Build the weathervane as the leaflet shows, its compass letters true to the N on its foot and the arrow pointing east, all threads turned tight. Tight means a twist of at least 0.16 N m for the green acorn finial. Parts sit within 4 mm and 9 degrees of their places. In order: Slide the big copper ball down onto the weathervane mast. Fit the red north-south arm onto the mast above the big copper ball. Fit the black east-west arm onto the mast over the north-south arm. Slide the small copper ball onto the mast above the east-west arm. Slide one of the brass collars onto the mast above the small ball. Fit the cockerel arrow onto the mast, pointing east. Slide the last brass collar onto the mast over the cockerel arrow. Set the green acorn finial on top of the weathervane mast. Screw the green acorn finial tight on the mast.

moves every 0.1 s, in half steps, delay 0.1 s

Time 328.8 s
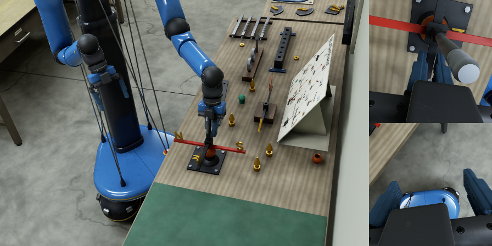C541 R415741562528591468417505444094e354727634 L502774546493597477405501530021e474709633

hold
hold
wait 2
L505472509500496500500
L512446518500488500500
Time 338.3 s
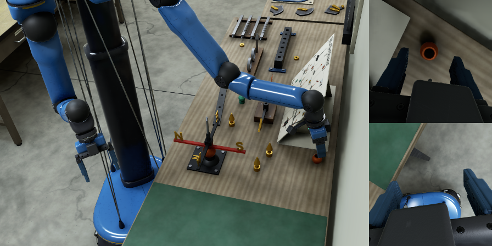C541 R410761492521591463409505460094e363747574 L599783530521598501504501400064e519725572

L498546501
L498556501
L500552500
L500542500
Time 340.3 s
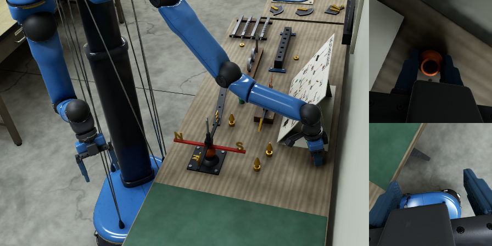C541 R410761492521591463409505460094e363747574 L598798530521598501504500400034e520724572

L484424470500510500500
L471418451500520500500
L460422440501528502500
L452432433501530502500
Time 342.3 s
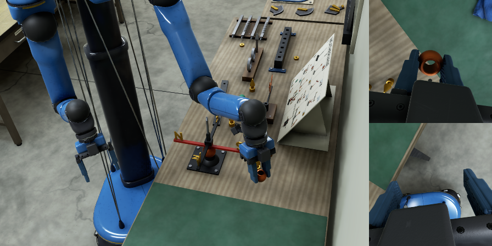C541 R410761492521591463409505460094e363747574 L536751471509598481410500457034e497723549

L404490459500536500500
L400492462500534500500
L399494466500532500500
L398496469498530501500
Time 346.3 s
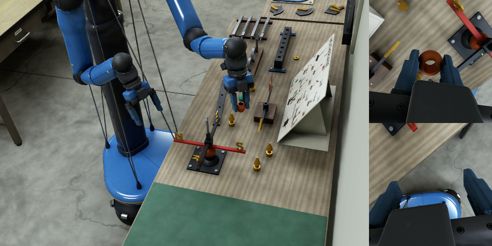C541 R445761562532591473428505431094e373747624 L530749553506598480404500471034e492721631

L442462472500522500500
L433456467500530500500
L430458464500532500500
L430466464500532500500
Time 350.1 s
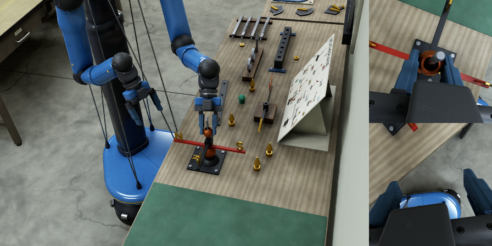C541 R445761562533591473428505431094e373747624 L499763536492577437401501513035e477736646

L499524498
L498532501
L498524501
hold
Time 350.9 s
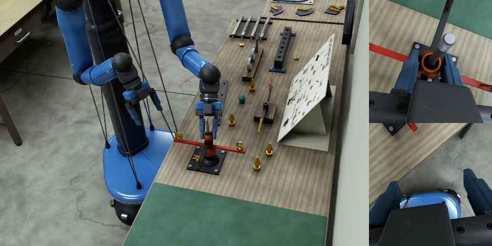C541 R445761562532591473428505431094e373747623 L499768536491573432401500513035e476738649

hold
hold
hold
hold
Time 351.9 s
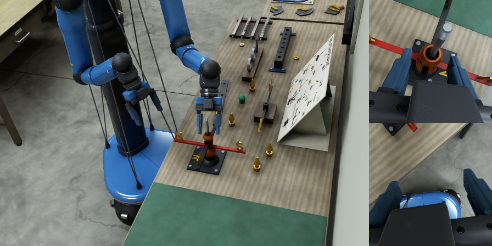C541 R445761562533591473428505431094e373747624 L500764540492573432401500512055e476739652

L542458592507486499500
L551470593507484499500
L558480595508482501500
L560488595508482501500
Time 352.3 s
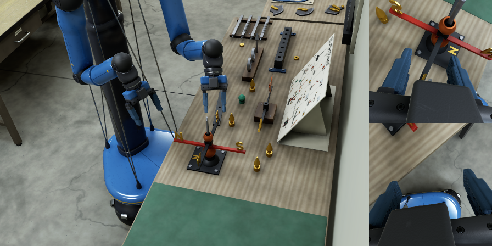C541 R445761562533591473428505431094e373747624 L508755559499576435400501502055e475743662

L563494595510482500500
L565500594511480501500
L566504593511478501500
L566508593511478501500
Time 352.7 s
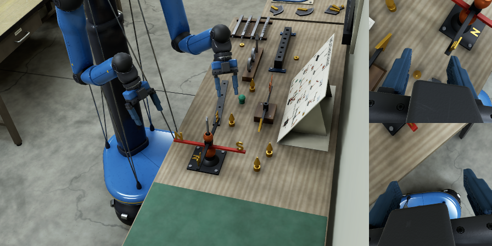C541 R445761562533591473428505431094e373747624 L522753580507580441401500488055e475745670

L566510593511478501500
L566512593511478501497
L569514593511478504500
L569516590511476504500
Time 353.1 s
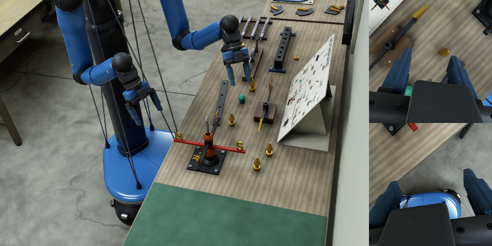C541 R445761562533591473428505431094e373747624 L536755600515585449404500472055e476746676

L568518589511476504500
L567518590511476504500
L568520592511476504500
L568522589511476504500
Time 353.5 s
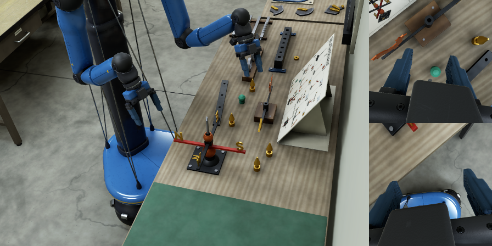C541 R445761562533591473428505431094e373747624 L551758620520589459410499456052e479746679

L568522589511476504500
L565524589511476507500
L565524589511478507500
L565526589509478505500
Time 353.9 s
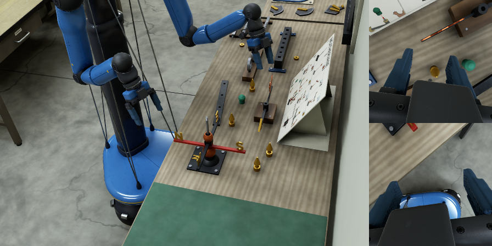C541 R445761562533591473428505431094e373747624 L565763639522592469420500440052e484745680

L566526586509478505500
L564526587508478507500
L564526587508478507500
L563526585508480507500
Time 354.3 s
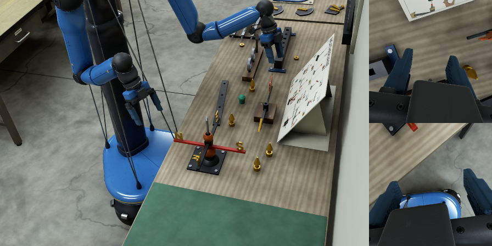C541 R445761562533591473428505431094e373747624 L580769658522595478430500428052e493742683

L563526585507482505500
L563528585507482505500
L563528585505482506500
L562528584505484506500
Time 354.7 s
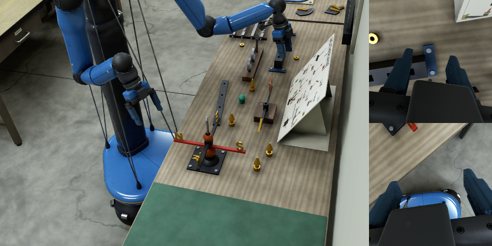C541 R445761562533591473428505431094e373747624 L593776677519597486442500419052e504737687

L559528581504486505500
L554524574505486503500
L540518557504490502500
L526512538501494502500
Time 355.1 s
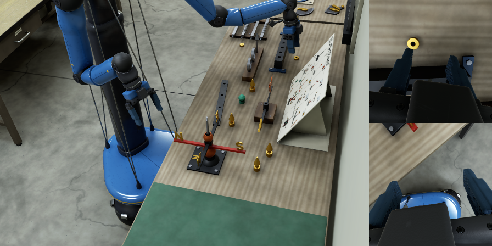C541 R445761562533591473428505431094e373747624 L606782695516598491451500413052e517729693

L513504520
hold
hold
hold
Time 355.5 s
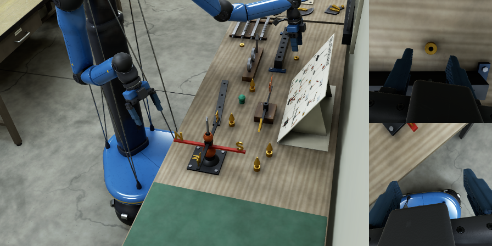C541 R445761562533591473428505431094e373747624 L610783701515599492454500411052e522725696

hold
hold
L500524497502500499493
L500546497
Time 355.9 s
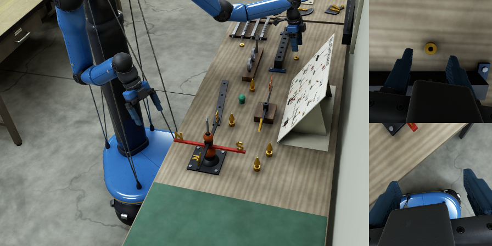C541 R445761562533591473428505431094e373747624 L610784700516598492454500411052e521725696

L500556497500500500500
L502554499
L499544498
L497526500
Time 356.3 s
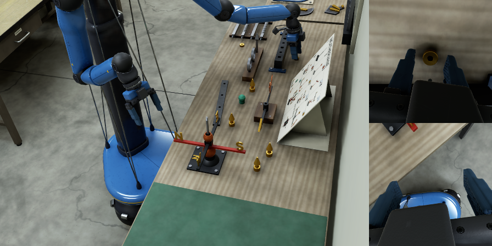C541 R445761562533591473428505431094e373747624 L610796700515599492454500411045e523724695

L500510500
L500502500
L500500500
L500500500500500500460
L500500500500500500460
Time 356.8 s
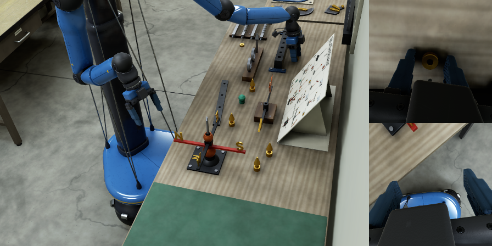C541 R445761562533591473428505431094e373747624 L610799700516598492454500411045e523724695

L500498500500500500460
L500498500500500500460
L500498500500500500472
hold
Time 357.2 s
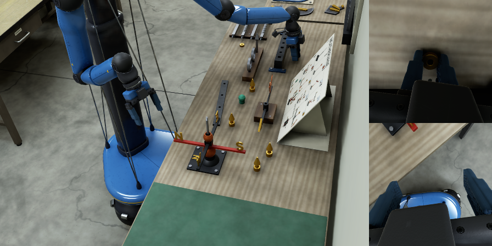C541 R445761562532591473428505431094e373747624 L610798700515598492454500411024e523724695

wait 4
L496470498
L488438492500502500500
L470422478500504497500
L450418463500506497500
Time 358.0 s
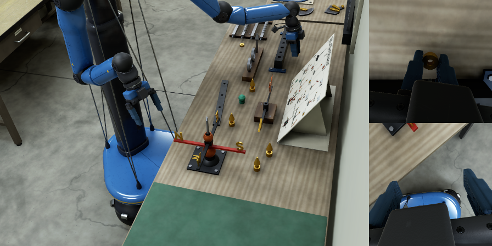C541 R445761562532591473428505431094e373747624 L608790699516598492453501412024e520726695

L433428448500506497500
L429438439499508496500
L428450429499508496500
L429460424498508497500
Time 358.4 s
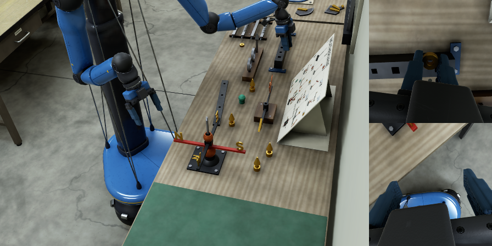C541 R445761562532591473428505431094e373747623 L594774687520598492448503414024e507736690

L430468418498508497500
L430474415498508497500
L432480411499510498500
L434484407497510500500
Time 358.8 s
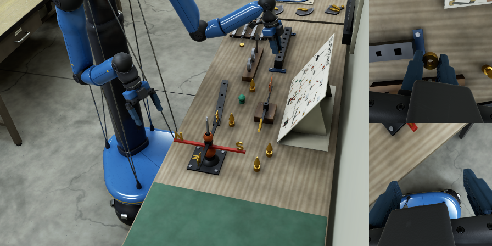C541 R445761562532591473428505431094e373747623 L579768669522597489444504418024e495742685

L437488405498510501500
L438492403500510503500
L443496400498510504500
L446498400499510506500
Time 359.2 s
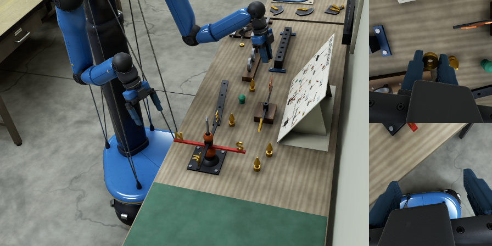C541 R445761562532591473428505431094e373747623 L566765648521597487437503422024e487744680

L447502399501510507500
L450504399501508507500
L452506398502508506500
L453506399502508506500
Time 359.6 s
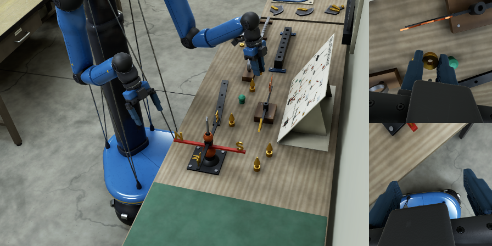C541 R445761562532591473428505431094e373747624 L555766626516598487432501426024e485743674

L456506402501508504500
L459506410500506503500
L466506432
L477502455500502500500
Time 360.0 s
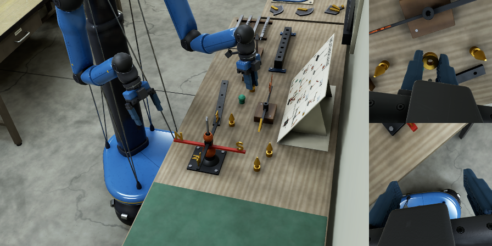C541 R445761562532591473428505431094e373747624 L545767606513598488429501430024e486741665

L488500479
hold
hold
hold
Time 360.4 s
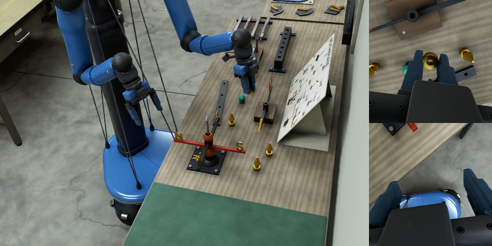C541 R445761562533591473428505431094e373747624 L543767601513598488428501430024e486741662

hold
R500494500 L500494500
R500482500e500482500 L500480500e500482500
R500466500e498464501 L500464500e500464500
R498458501e498456501 L500458500e500456500
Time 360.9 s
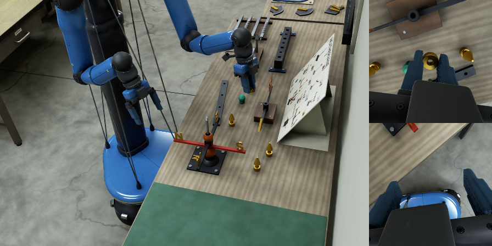C541 R445759562533591473428505431094e373746623 L543766601512599488428501430024e486739662

R498462501e498458501 L500462500e498460501
R500472500e498470501 L500472500e498470501
hold
hold
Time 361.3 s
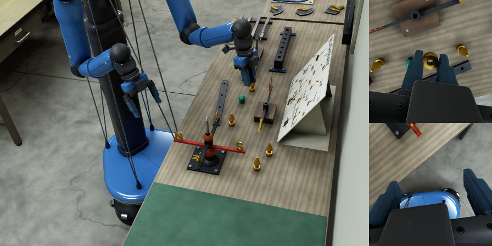C541 R445751562533591473428505431094e373737623 L543757601513598488428501430024e486731662

hold
hold
hold
L483490478500502500500
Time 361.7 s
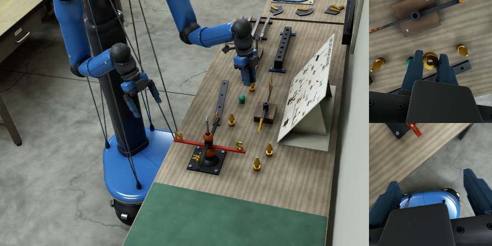C541 R445751562532591473428505431094e373737623 L543758601513598488428501430024e486731662

L465482453500504500500
L452474433500506500500
L443470422498506501500
L440466418498508501500
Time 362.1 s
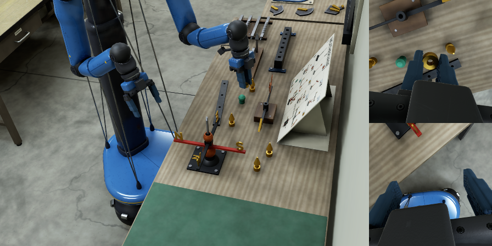C541 R445751562532591473428505431094e373737623 L537754593512598488427501432024e485729658

L440466418500510500500
L440464418500510500500
L442464418498508501500
L444466417498508501500
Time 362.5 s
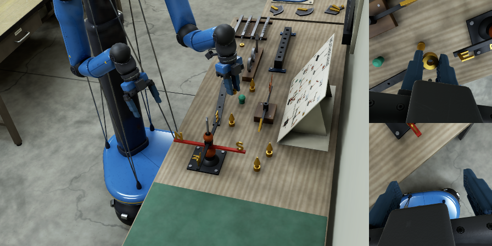C541 R445751562532591473428505431094e373737623 L524747574512598487422501437024e484724646

L444468417500510500500
L443470415500510500500
L443472415498508501500
L445478418498506501500
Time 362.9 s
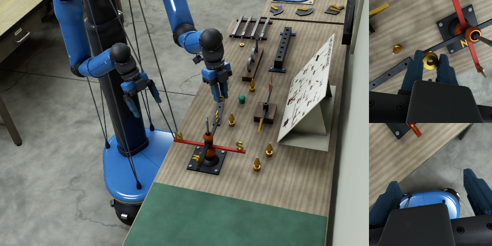C541 R445751562532591473428505431094e373737623 L511740556510599487418501442024e481716632

L450484425498506501500
L462492443
L474496462497504500500
L488498482
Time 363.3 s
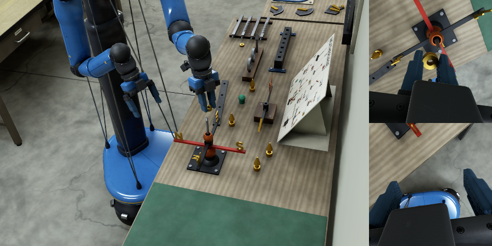C541 R445751562533591473428505431094e373737623 L501737540509599486416500446024e478706621

L498498494500500500500
hold
hold
hold
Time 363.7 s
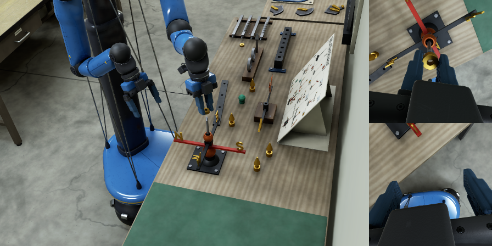C541 R445751562533591473428505431094e373737623 L499737537509598485416500446024e477704619

hold
L500512500
L500526500
L500530503
L501528502
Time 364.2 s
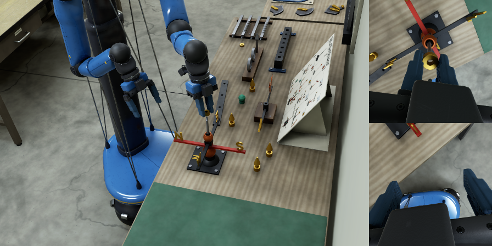C541 R445751562533591473428505431094e373737623 L499739537509599486416500446024e477705620

L500538500
L500552500
L498566501
L500570500
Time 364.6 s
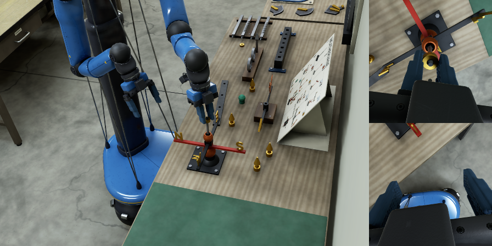C541 R445751562533591473428505431094e373737623 L499748537509599486416500446024e477707622

L500554500
L498534501
L498516501
hold
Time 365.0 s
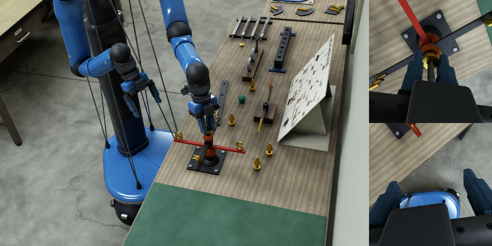C541 R445751562532591473428505431094e373737623 L499760537509599486416500446024e476709623

hold
L500500500500500500520
hold
hold
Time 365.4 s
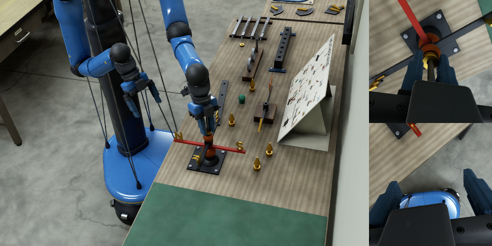C541 R445751562533591473428505431094e373737623 L499761537510598485416500446024e476709623

L500498500
hold
hold
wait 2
L496474511
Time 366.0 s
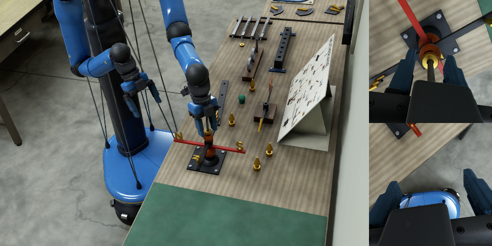C541 R445751562533591473428505431094e373737623 L499761537509598485416500446044e476709623

L493448523500498500500
L494440553501490502500
L501446581502480503500
L525466593504472502500
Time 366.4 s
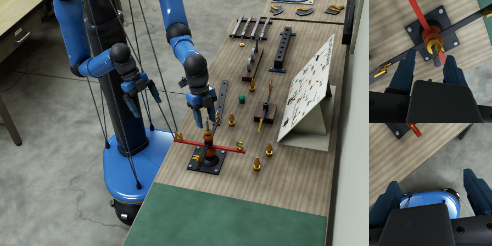C541 R445751562533591473428505431094e373737623 L498752543510598486417500444044e475713627

L551490593505466503506
L568510582505462506500
L576522567505462506500
R500500500 L579528557507462505500
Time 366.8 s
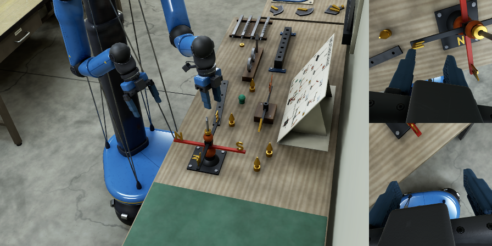C541 R445751562533591473428505431094e373737623 L507748562510599490433499425044e478721638

L577530551505462503500
L575532550504462505500
L577534549502462506500
L580536549502462506500
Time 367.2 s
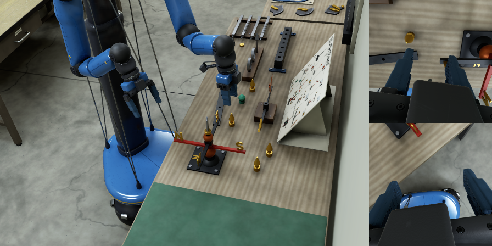C541 R445751562533591473428505431094e373737623 L524755574507600496457500409050e485722643

L581536550502464506500
L582538555502464506500
L582538558502466506500
L579536560501472504500
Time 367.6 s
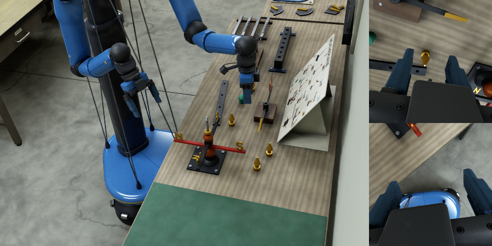C541 R445751562533591473428505431094e373737624 L542763585503600499485500401050e493722648

L572532558500480503500
L553524547501488502500
L535514531
L518506516
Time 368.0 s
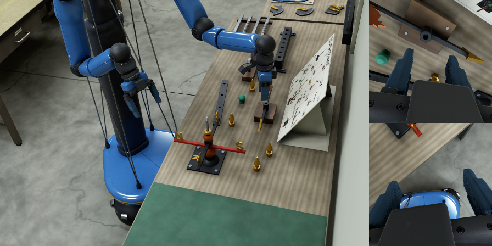C541 R445751562533591473428505431094e373737624 L557771597500600500501500400050e500721652

hold
hold
hold
L499524498499502498493
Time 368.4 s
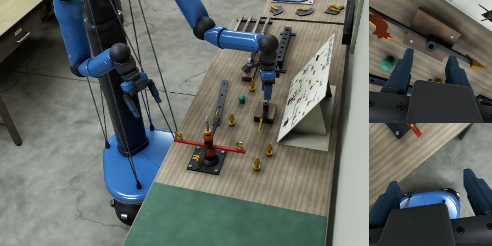C541 R445751562533591473428505431094e373737623 L560771599500600500501500400050e501721653

L499548498
L497556500
L499554498
L500542500
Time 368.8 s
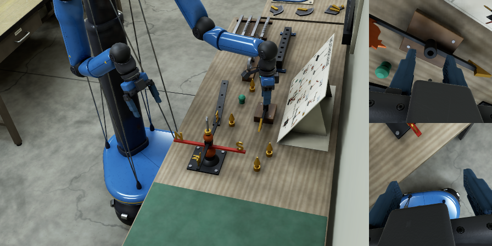C541 R445751562533591473428505431094e373737623 L559780599500600500500500400043e500721653

L500528500
L500512500
hold
hold
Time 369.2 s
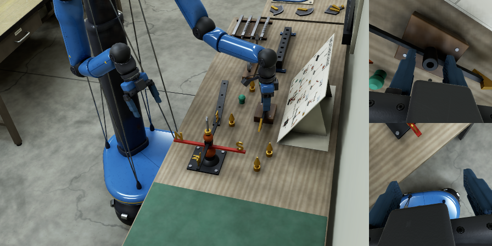C541 R445751562533591473428505431094e373737623 L559787599500600500500500400043e500721653

L498500501500500500460
L498500501500500500460
L500500500500500500460
hold
L500500500500500500471
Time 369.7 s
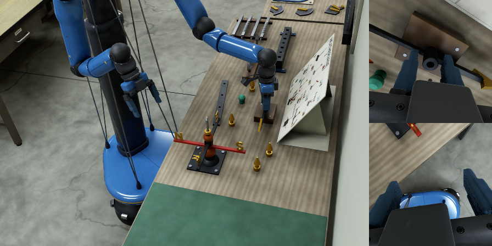C541 R445751562533591473428505431094e373737623 L559787599500600500500500400029e500721653

hold
hold
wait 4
L500470500
L499436498500504500500
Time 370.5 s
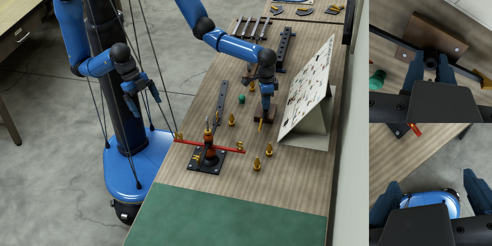C541 R445751562532591473428505431094e373737623 L559786599500600500500500400022e500721653

L498404491500528500500
L493388482500554500500
L484390464500572500500
L477404449500580500500
